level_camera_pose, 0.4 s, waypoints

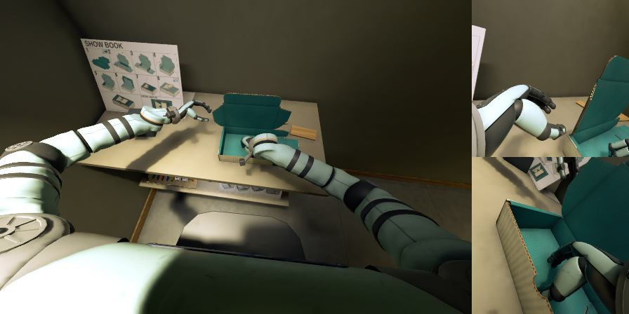R 42 588 345, 0 100 0, -35 0 94, 48, tips 11 9 104, 17 71 105, 3 68 105. L -119 477 455, 86 50 -7, -15 13 -98, 32, tips 13 -17 105, 18 -61 106, 3 -62 105. Base. Head 6 56. Camera 602, -1 88 48, 100 1 0
R511647336500600500465500594048t500500500i500500500m500500500 L470619364586550493485513402032t500500500i500500500m500500500 B500500500 E500500

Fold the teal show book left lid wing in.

R511650336500600500465500594047t501501500i500499500m500502501 L479621367587550496490510401032
